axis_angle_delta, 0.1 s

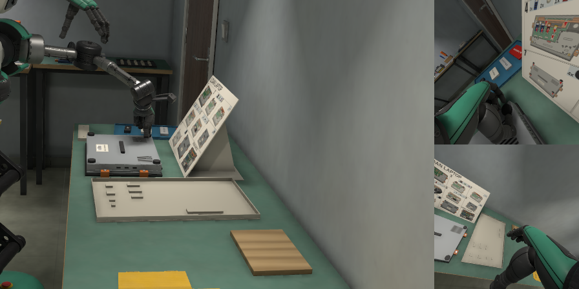R 438 -196 443, 0 0 -100, 100 0 0, 96, tips 15 -12 123, 21 106 124, 4 106 125, -13 107 122, -28 104 102. L 551 283 38, 1 0 -100, 7 -100 0, 16, tips 17 -25 106, 17 -68 108, 7 -44 74, -10 -40 66, -21 -39 59. Base. Camera 895 -1899 658, -4 96 -27, 99 6 8

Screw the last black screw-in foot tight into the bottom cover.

right position: 0.0 0.0 0.0
left position: -0.1 -0.3 0.0; rotation: -0.01 0.02 1.00 24.0; gripper: 1.3; thumb: 0.0 0.0 0.0; index: 0.1 0.5 0.0; middle: 0.0 0.0 0.0; ring: 0.0 0.0 0.0; little: 0.0 0.0 -0.1
base: 0.0 0.0 0.0
